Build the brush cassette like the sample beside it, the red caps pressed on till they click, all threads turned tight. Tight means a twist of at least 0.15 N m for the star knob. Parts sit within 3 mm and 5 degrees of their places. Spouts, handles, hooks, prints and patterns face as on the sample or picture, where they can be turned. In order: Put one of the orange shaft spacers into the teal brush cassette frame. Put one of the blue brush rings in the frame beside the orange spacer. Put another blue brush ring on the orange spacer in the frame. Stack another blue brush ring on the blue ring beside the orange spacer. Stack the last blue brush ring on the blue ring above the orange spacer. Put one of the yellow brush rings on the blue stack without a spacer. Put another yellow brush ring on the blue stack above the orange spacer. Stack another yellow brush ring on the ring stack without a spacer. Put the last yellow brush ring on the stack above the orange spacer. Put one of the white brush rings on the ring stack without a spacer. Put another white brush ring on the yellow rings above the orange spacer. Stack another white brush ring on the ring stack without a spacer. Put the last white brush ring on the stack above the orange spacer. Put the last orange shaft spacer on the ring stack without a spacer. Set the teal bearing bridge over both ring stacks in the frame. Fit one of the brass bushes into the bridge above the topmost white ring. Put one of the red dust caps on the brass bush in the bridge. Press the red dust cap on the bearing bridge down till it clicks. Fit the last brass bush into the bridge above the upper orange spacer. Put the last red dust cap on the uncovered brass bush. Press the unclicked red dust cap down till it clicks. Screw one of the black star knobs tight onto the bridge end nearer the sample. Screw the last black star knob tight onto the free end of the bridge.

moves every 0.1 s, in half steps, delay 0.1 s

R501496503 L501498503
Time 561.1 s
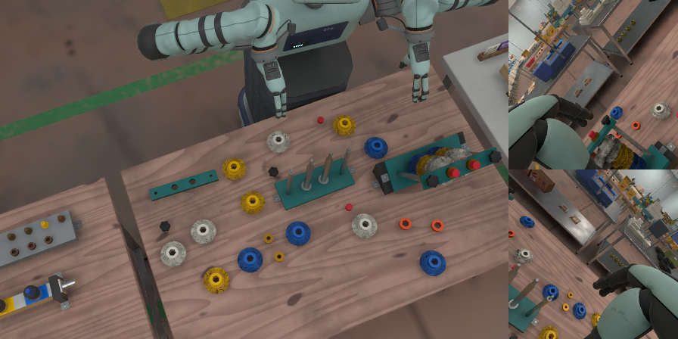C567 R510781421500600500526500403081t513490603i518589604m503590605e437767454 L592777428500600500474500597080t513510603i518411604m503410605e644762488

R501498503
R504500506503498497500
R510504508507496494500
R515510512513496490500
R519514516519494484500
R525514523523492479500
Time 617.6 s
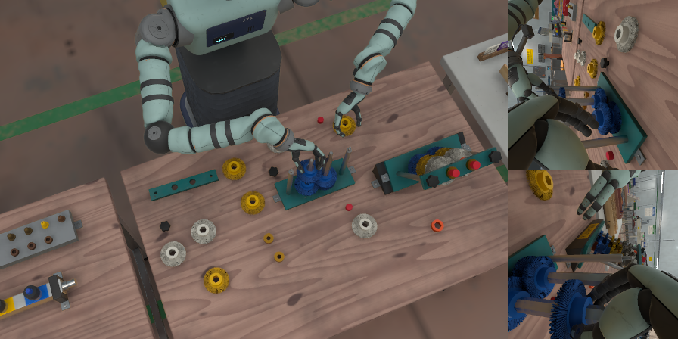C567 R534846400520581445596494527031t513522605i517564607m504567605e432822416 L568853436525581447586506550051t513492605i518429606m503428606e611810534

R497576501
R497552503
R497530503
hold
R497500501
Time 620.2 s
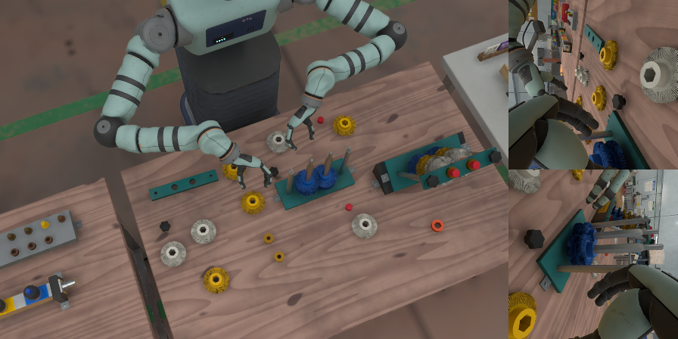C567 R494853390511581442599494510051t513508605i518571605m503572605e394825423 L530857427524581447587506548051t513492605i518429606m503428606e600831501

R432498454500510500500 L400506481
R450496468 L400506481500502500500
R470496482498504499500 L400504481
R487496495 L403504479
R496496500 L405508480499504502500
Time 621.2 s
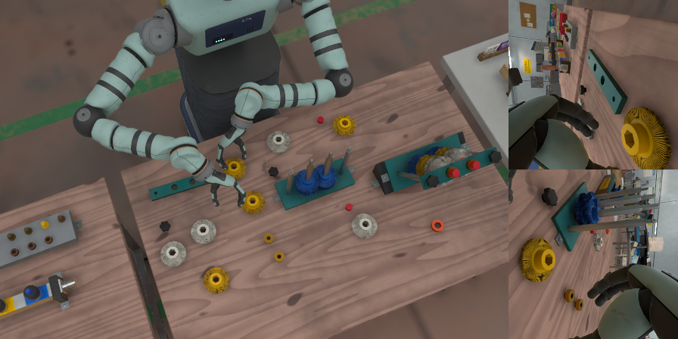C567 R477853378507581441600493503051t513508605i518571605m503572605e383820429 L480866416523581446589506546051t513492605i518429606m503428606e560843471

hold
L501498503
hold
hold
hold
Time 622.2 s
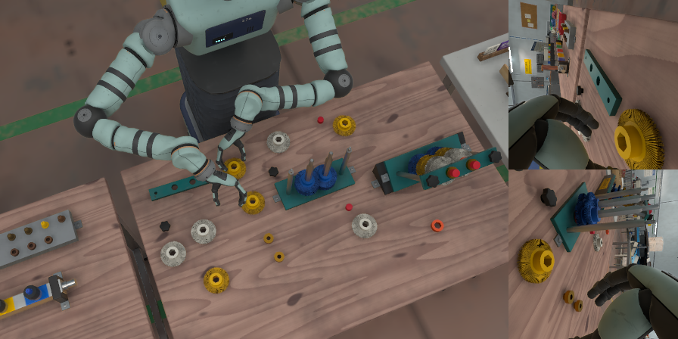C567 R478853379507581441600494503051t513508605i518571605m503572605e384820428 L480868416522581446589506546051t513492605i518429606m503428606e560845472

L501510503
L501524503498502499500
L501528503
L503526503
L501514503
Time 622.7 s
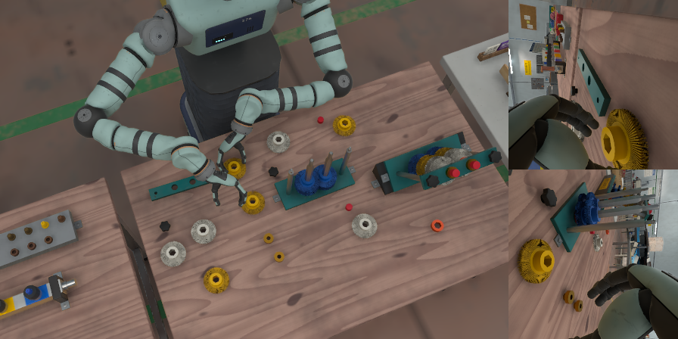C567 R478853379507581441600494503051t513508605i518571605m503572605e384820428 L480873416522581445589506545051t513492605i518429606m503428606e560847473

L501502503
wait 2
Lt500495500i500506500m500505500
Lt502485500i500511500
Li500509500
Lt501491500
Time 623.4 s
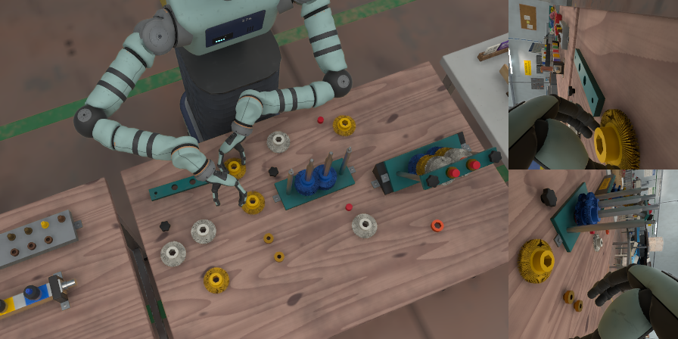C567 R478853379507581441600494503051t513508605i518571605m503572605e384820428 L481875416522581445589506545041t514487605i518434606m504432606e560848474

Lt500494499i500503499
Lt501491499i500506499
Lt501488498i500509498
Lt501487497i500511498
Lt501486496i500514497
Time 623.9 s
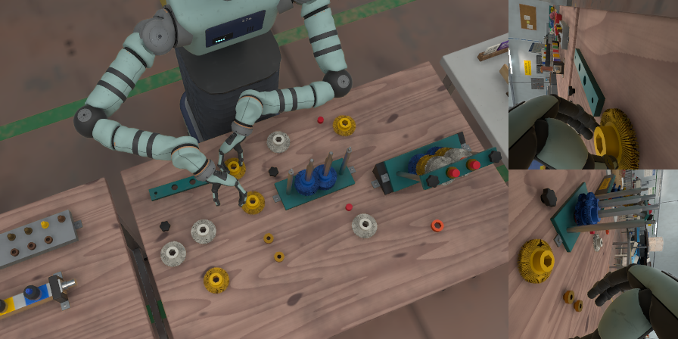C567 R478853379507581441600494503051t513508605i518571605m503572605e384820428 L481875416522581445589506545032t514479605i518436606m504433606e560848474

Lt501487496i499516496
hold
hold
R498500493500502500500 L501484503
R496504477500506500500 L506466502
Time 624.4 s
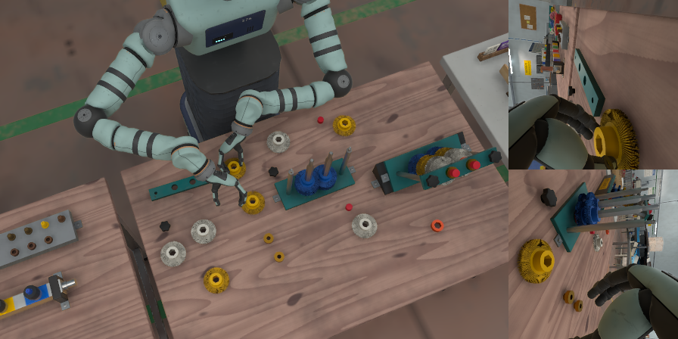C567 R478853379507581441600494503051t513508605i518571605m503572605e384820428 L481875416522581445589506545032t514479605i518437605m504433606e560848474

R491508456500510500500 L523444507500498500500e521466489
R489510435499512502500 L541426512
R484510419499514502500 L555416513500498500500
R483510412500516500500 L564412512
R482510409498518499500 L567412511500496500500
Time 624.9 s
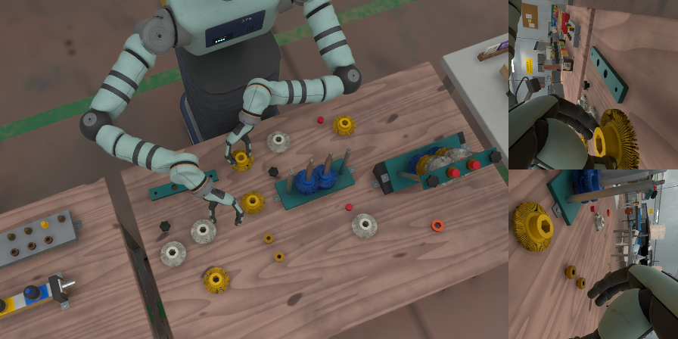C567 R475856364501581442600494494051t513508605i518571605m503572605e388822426 L488860417523581445589506546032t514480605i518437605m504433606e568839472

R482508409497518501500 L570414508
R482510409497518501500 L575416506501496498500
R482510409498518499500 L578418503
R483520423498518499500 L581422497500498500500
R488530442497516501500 L583426491500496500500
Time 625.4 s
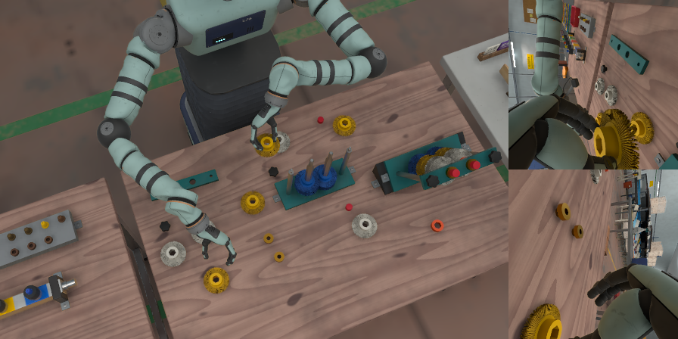C567 R469861338492581443597494478051t513508605i518571605m503572605e401825421 L508837419524581446587506548032t514480605i518437605m504433606e583823477

R493530467497510501500 L584428488500496500500
R498522489497506501500 L585434486500496500500
R500510500 L587444480
R501500503500502500500 L591458471500496500500e523494528
L587484463e512512518
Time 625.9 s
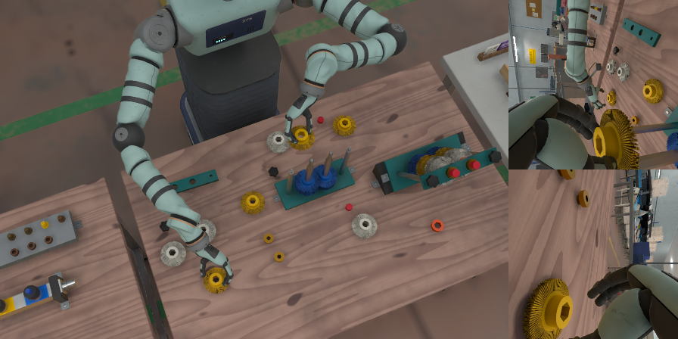C567 R467868329487581443595494470051t513508605i518571605m503572605e409828419 L532819414526581447586506551032t514480605i518437605m504433606e595812488

L576508459
L553516469499498497500
R499496504 L530514484
L511504494
L502500501500498500500
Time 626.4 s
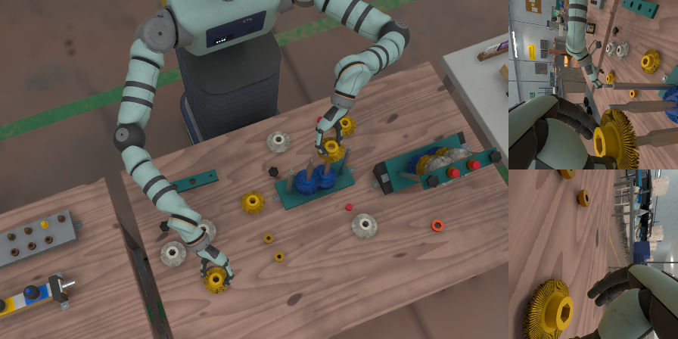C567 R468868329486581443595494469051t513508605i518571605m503572605e409828419 L549820405527581448585506552032t514480605i518437605m504433606e598815492

L499498502
hold
R500498504 L499498502
R500510504 L499504502500496500500
R499522504 L497516503498494499500
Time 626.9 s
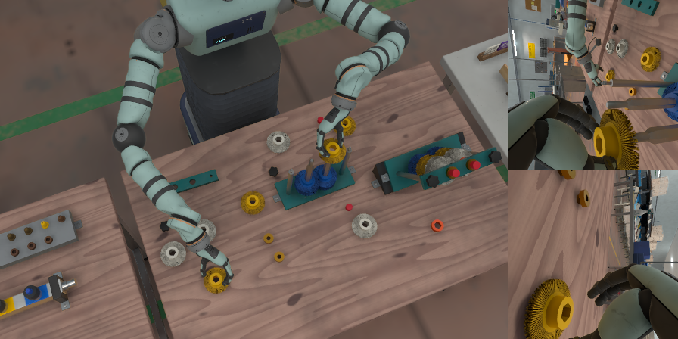C567 R467869329486581443595494469051t513508605i518571605m503572605e409829419 L550821405527581448584506553032t514480605i518437605m504433606e598815492

R499526502 L497538503498496499500
R499524502498500499500 L499556502500498500500
R499514504 L501562503
L501562503
L499574504
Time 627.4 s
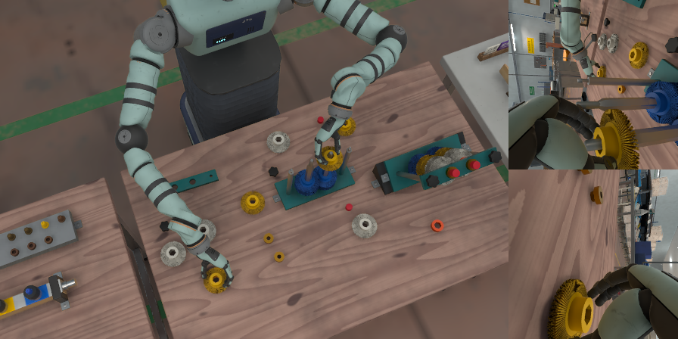C567 R467875329487581443595494469051t513508605i518571605m503572605e410832420 L550835405529581449583506556032t514480605i518437605m504433606e598823493

L499586504
L499584502
R501496503 L499572502
L499550502t500495500i500503501
L499528502t500493499i500504500m500499499
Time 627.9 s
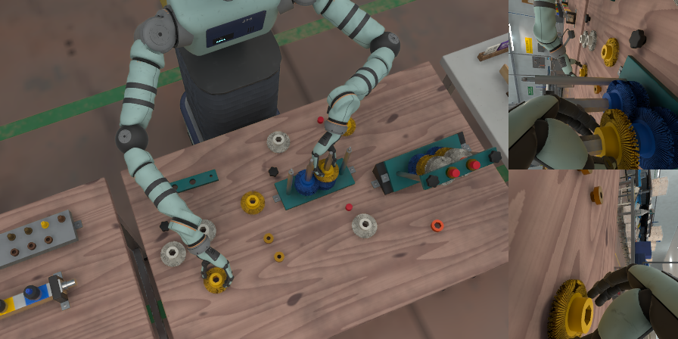C567 R467875329487581443595494469051t513508605i518571605m503572605e410832420 L550856405529581449583506556031t513480605i518437605m503434606e597836498

L499510504t500490499i499506500
Lt500488498i499509499
L499498502t501486497i499511498
Lt501485496i499513498m501498501
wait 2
R499496504
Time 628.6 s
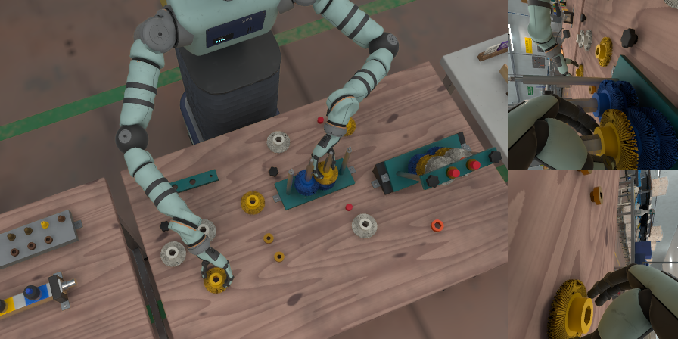C567 R467875329487581443595494469051t513508605i518571605m503572605e410832420 L550859405529581449583506556031t512478605i517436606m504432606e596838499

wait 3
Rt501512500i500490500m500495500
Rt502515500
Rt501513500
hold
Rt500508499i499496499
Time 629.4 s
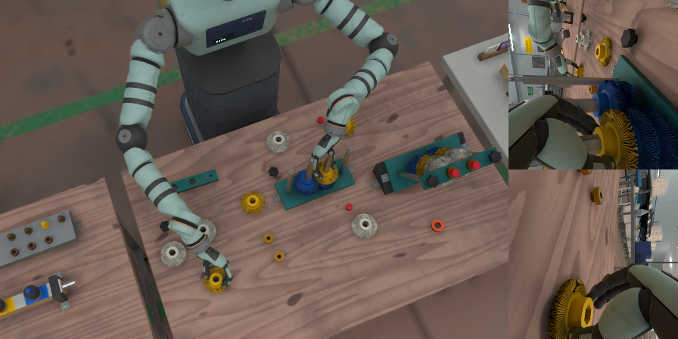C567 R467875329487581443595494469034t514519605i518564606m504567605e410832420 L550859405529581449583506556031t512478605i517436606m504432606e596838499

Rt501511498i499493499
Rt501513497i499491498
Rt501514496i500488498 Lt499498499m499502500
Ri500485497 Lt500497498m499503499
Lt500495498m498503499
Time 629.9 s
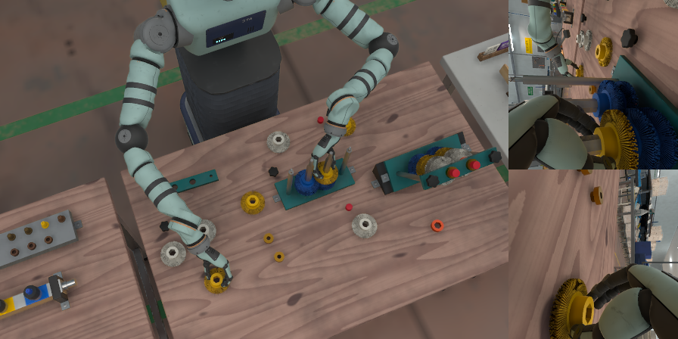C567 R467875329487581443595494469031t514522605i518564606m504567605e410832420 L549859405529581449583506556032t512480605i517437606m504434606e596838499

Lt501490497m499501499
Lt501487497m499498500
R499496504 Lt501485496m501495500
hold
R500490504 L499494502t500493498i500506499m501500500
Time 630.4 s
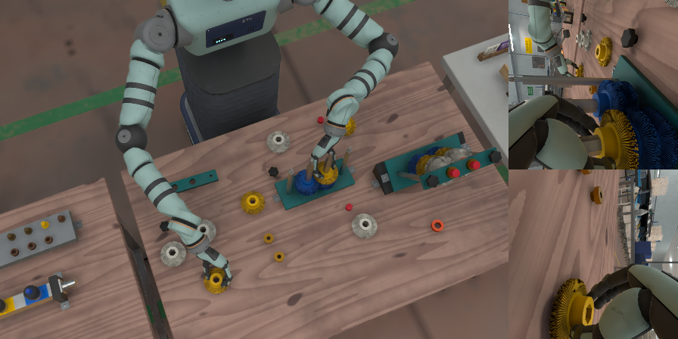C567 R467875329487581443595494469031t514521605i518564606m504567605e410832420 L550859405529581449583506556031t512479604i517437606m503434605e596838499

R502478505 L499492502500500500500t500501500i500501500m500502500
R511462517500496500500 L499488502t500502500i499500500m499501500
R526448538500488500500 L499484502t500502500i500499500m499499500
R541438555500484500500 L496482509t500502500i500498500m499497500
R548434564500484500500e484472498 L489480522t500503500i500498500m500496500
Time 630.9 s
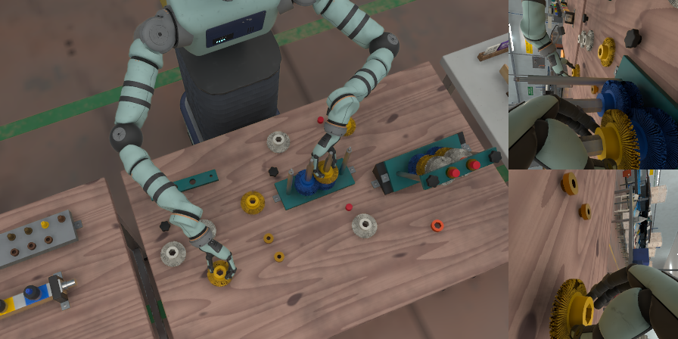C567 R471866334490581442597494475031t513521605i518564606m503567605e407829420 L549857405529581449583506556034t513482604i517435606m502435605e596837499

R551434567500482500500e491470496 L481478538t500510500i500492499m500489500
R553436568500482500500 L470474555i500493499m501487500e508500514
R552436570500484500500 L484486564500508500500i501496499m501494500
R550434569502484501500 L516508569500520500500m501501500
R553434568502484501500 L544524575500528500500m501505500
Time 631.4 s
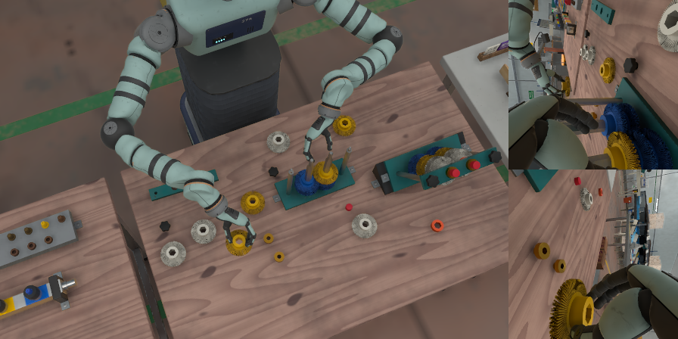C567 R485850352499580441599494490031t513521605i518564606m503567605e403822419 L545853418526581447585506552053t512491604i517428605m503424605e600836504

R555434569500486500500 L559534581502532501500i500501500m500505500
R552432570501486498500 L562538584502528501500
R549432568501486498500 L562540584500524500500e519476610
R547434568500488500500 L559538581500518500500
R549436568502488501500 L556530577500512500500
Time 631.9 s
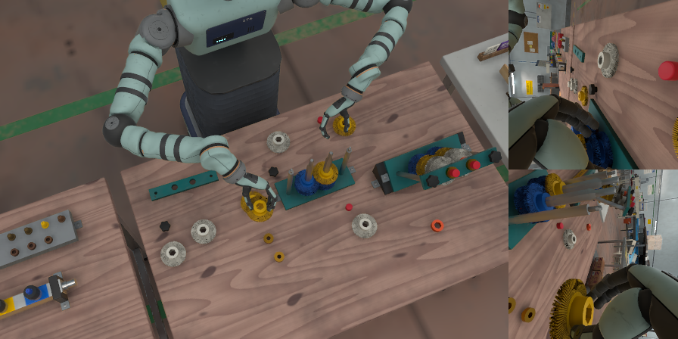C567 R500832370507580441600494503031t513521605i518564606m503567605e406814417 L560863440512581442596506529050t512492604i518429605m503429605e609830533

R553440568502488501500 L545520567501508498500
R560448566500490500500 L529512546
R567460565501492498500 L517506524502500501500
R574474563501492498500 L507502509
R576488558500492500500
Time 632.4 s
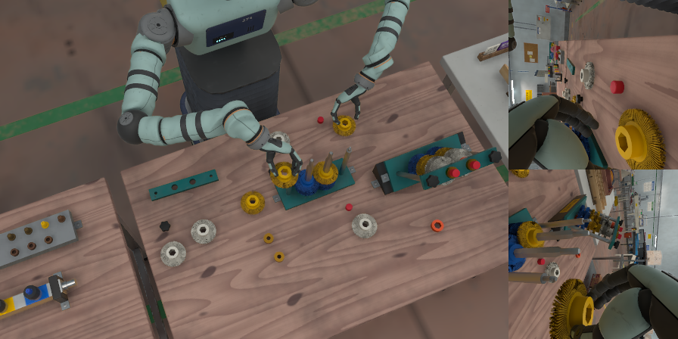C567 R517819389512581442599494512031t513521605i518564606m503567605e418805415 L569868452509581442597506524050t512492604i518429605m503429605e609823550

R575500551500492500500
R561506541
R539510526501496498500
R518506514
R502502505
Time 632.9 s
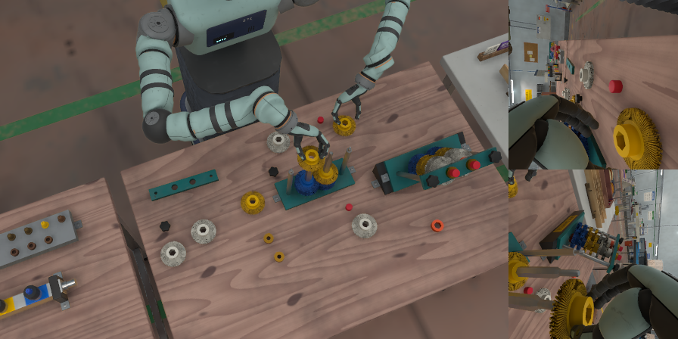C567 R534820399515581444598494518031t513521605i518564606m503567605e434804415 L570868453509581442597506524050t512492604i518429605m503429605e609823551

hold
hold
hold
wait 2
R496496500 L496496500
hold
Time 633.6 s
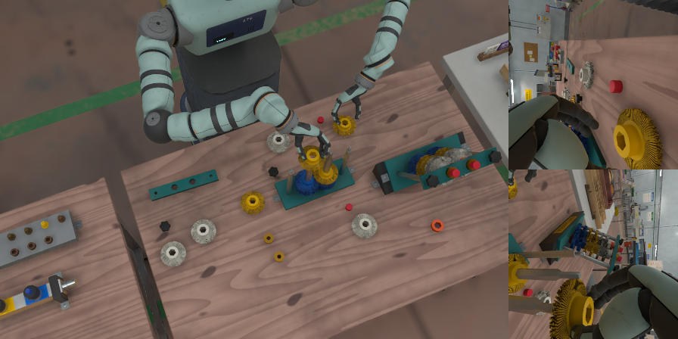C567 R534821399515581444598494518031t513521605i518564606m503567605e435805415 L569868452509581442597506524050t512492604i518429605m503429605e609823551

R496496500 L495498502
L497498503
hold
R497498501 L499498502
R497508501498502499500 L497510501
R499522504498504499500 L497522501500502500500
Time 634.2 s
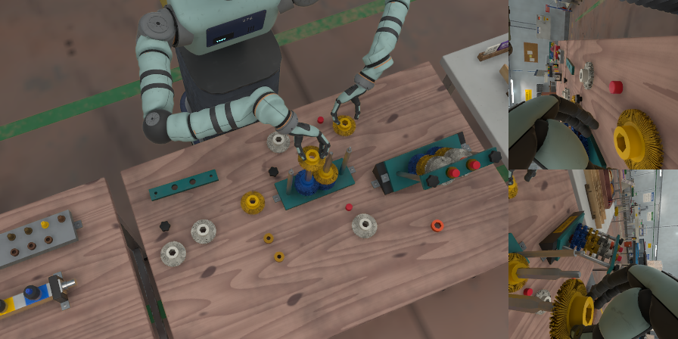C567 R534821399515581444598494518031t513521605i518564606m503567605e435805415 L569868453509581442597506524050t512492604i518429605m503429605e609823551

R499540504 L500526500
R497552501 L499526502501502498500
R497554501 L497514501
R497556503
R497568503
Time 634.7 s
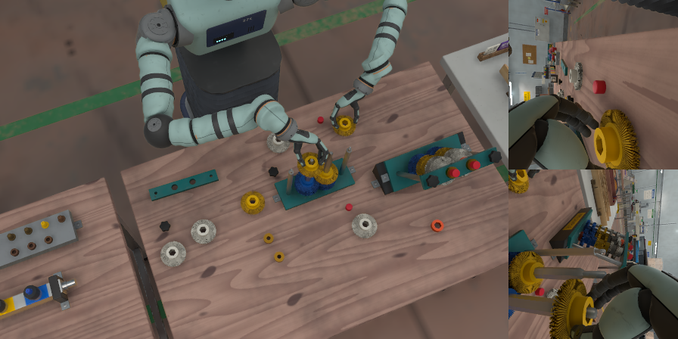C567 R534832399514581443599494516031t513521605i518564606m503567605e434812415 L569875452509581442597506523050t512492604i518429605m503429605e608828550

R497580501
R496576500
R496564500
R497542501
R497524503
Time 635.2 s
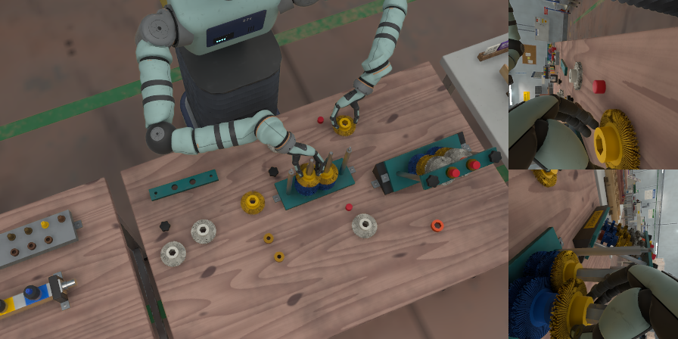C567 R534853399514581443599494516031t514522605i518564606m503567605e433825417 L569875452509581442597506523050t512492604i518429605m503429605e608828550

hold
R497500501
hold
hold
Lt501493500i500507500m500504500
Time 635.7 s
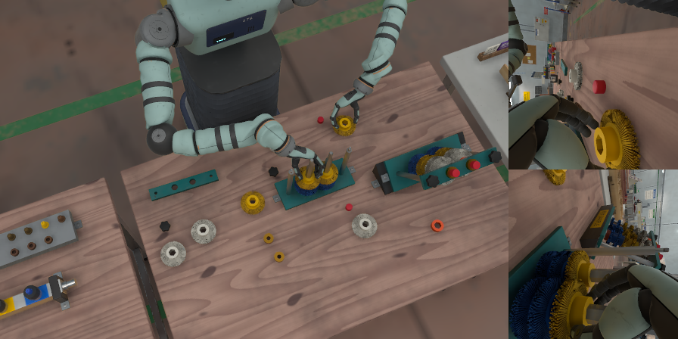C567 R534856399514581443599494516031t514522605i518564606m503567605e433827417 L569875452509581442597506523050t512492604i518429605m503429605e608828550

Lt502485500i500510500
hold
hold
Lt501493500i500504500
Lt501490499i500506499
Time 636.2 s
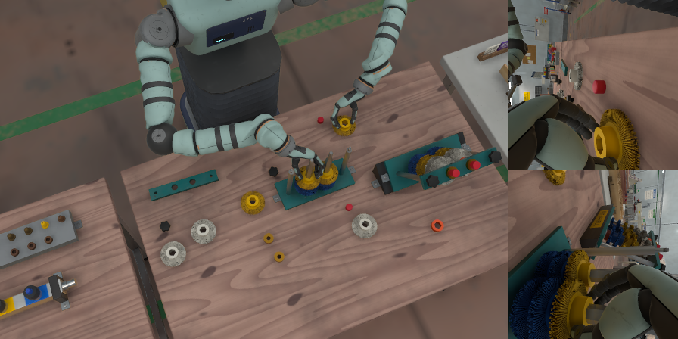C567 R534856399514581443599494516031t514522605i518564606m503567605e433827417 L569875452509581442597506523033t514481605i518436606m503433605e608828550

Lt501488499i500509499
Lt501486498i500511498
Lt501485497i500512498
L497498501t502486496
hold
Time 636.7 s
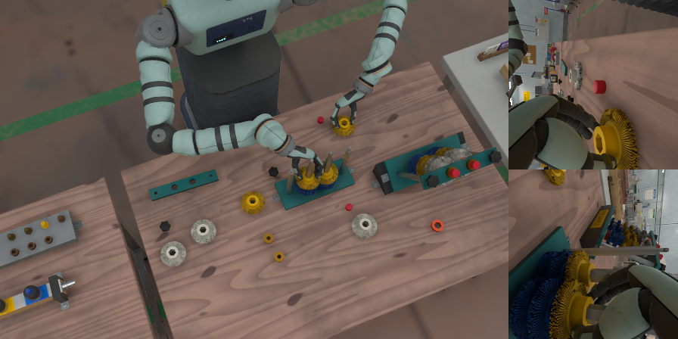C567 R534856399514581443599494516031t514522605i518564606m503567605e433827417 L569875452509581442597506523031t513478606i519436606m503433605e608828550

hold
R496494500t500501500i499489498 L497484501
R496492500i500496500 L496468499
R497488501t499500500i500501500m500501500 L493442491498496499500
R495484502t500500499i500502500m500502500 L486420482498494499500
R493480512t500499500i500502500m500503500 L479410470500494500500
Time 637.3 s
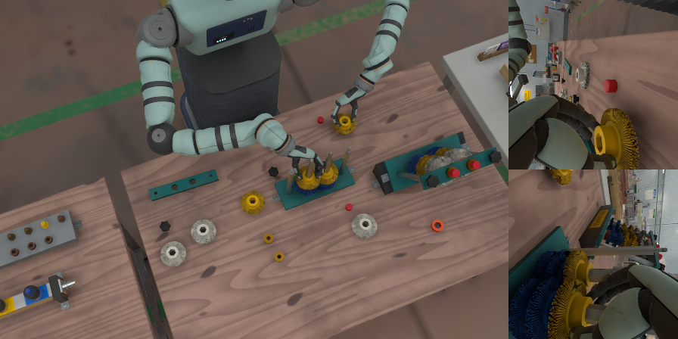C567 R535855399514581443599494516033t514520605i518564606m503567605e433827417 L569868451510581442597506524031t514478605i519436606m503433605e609824549

R492480525t500498500i500502500m500503500 L474408462500492500500
R488478542t500493500i500504500m500506500 L472408455500490500500
R481476555t500489500i500506500m500506500 L471408452499490502500
R467486541500494500500i500503500m500503500 L470408450497490501500
R450500517500488500500t499494500m500499500 L469412447498488499500
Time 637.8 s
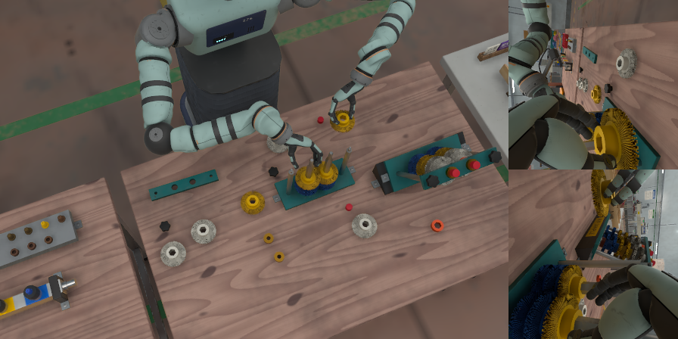C567 R532850408514581442599494516045t513514605i518570606m503573605e431825416 L563844440514581443595506532031t514478605i519436606m503433605e611815536

R429514494502484501500m500497500 L469414441500488500500
R413522475502480501500 L470418435499486502500
R408522462500482500500 L471430426497486501500
R412520455500488500500 L471444420498486499500
R422524446500494500500 L472464418498486499500
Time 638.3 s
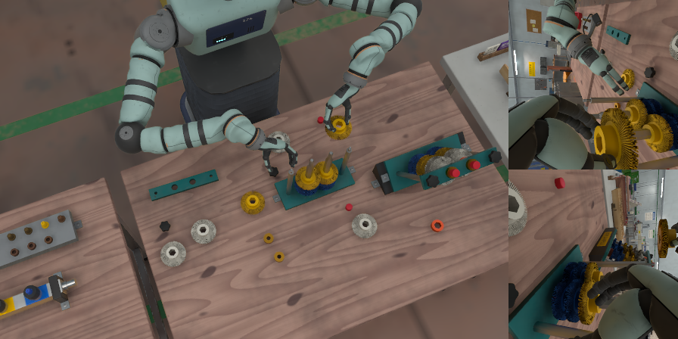C567 R513854405523580445595494531051t513508605i518571606m503572605e409824418 L556823422521581445590506543031t514478605i519436606m503433605e607810511

R433530440 L471486424498486499500
R445540444 L477504448498490499500
R456544453500504500500 L487512473497494501500
R471536469 L495508492
R484522485499504502500
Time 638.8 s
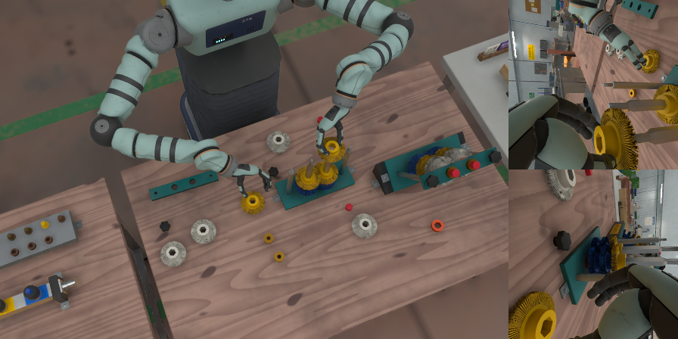C567 R496865389524581446594493532051t513508605i518571606m503572605e394824423 L549820405527581448585506552031t514478605i519436606m503433605e599809494

R493508495 L500500504498500499500
hold
R499498502
hold
hold
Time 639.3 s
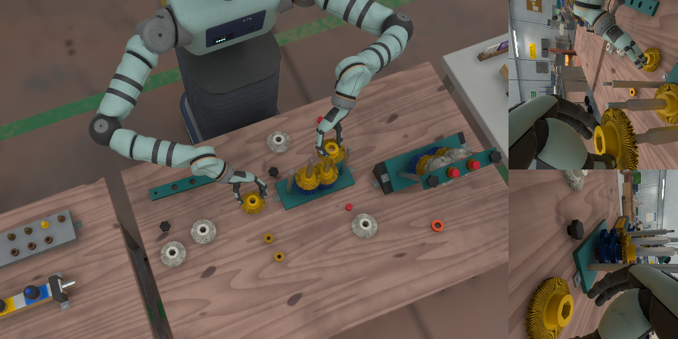C567 R493868387522581445595494531051t513508605i518571606m503572605e393825424 L549821405527581447585506553031t514478605i519436606m503433605e599810494

hold
R503496503 L501496503
R505496504
L501496503
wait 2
R499510504 L500502504500496500500
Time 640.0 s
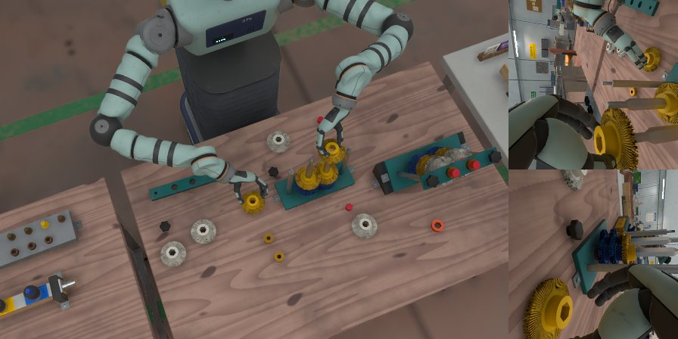C567 R494868387522581445595494531051t513508605i518571606m503572605e393825424 L550821405527581447585506553031t514478605i519436606m503433605e600810494

R499524502 L500510504500492500500
R499528502 L499530502
R499526502 L499548502500498500500
R499516502 L499552502500498500500
L499552502
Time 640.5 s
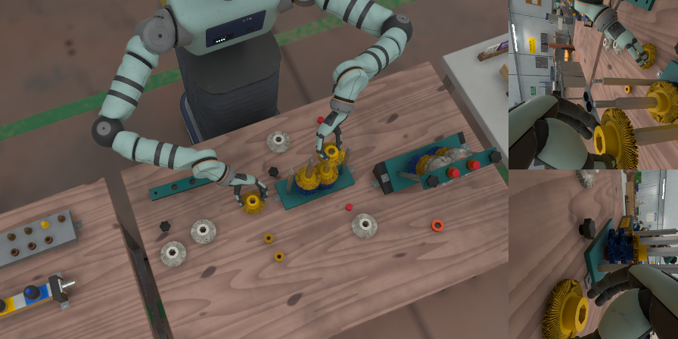C567 R494874387522581445595494531051t513508605i518571606m503572605e394829425 L550828405529581449583506556031t514478605i519436606m503433605e600814495

L499562504
L500572504
L501570503
L499560502
L499542502
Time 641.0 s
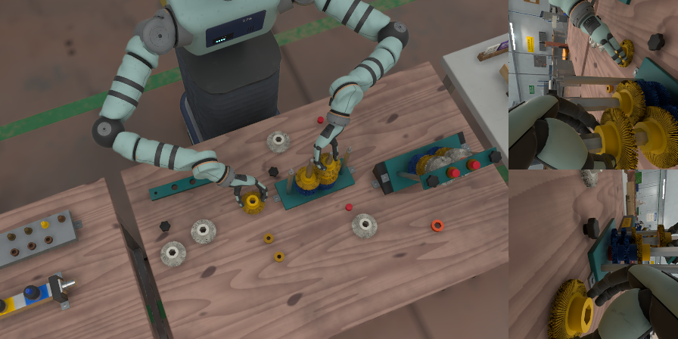C567 R494875387522581445595494531051t513508605i518571606m503572605e394829425 L550846405529581449582506556031t514477605i519435606m503433605e600824497

L499524502
L499510504
hold
hold
Rt501505500i499494500m500495500
